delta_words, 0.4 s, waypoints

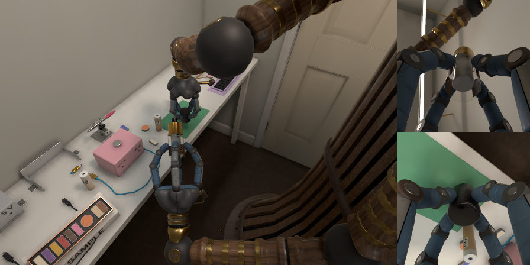R -39 681 776, 3 100 -2, -65 0 -76, 38, tips 0 -28 177, 29 0 178, 0 30 179, -29 0 178. L -51 539 454, -6 -58 81, -1 82 58, 38, tips 0 28 178, 29 0 178, -1 -29 178, -28 0 178. Base. Camera 1548, 2 72 69, 100 -3 0

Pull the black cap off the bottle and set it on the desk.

R down 25 tipaway 0 close 15t500525485i460501473m500458472r541502473 L right 0 tipaway 0 close 15t500473484i459500474m502540474r538498475 B500500500
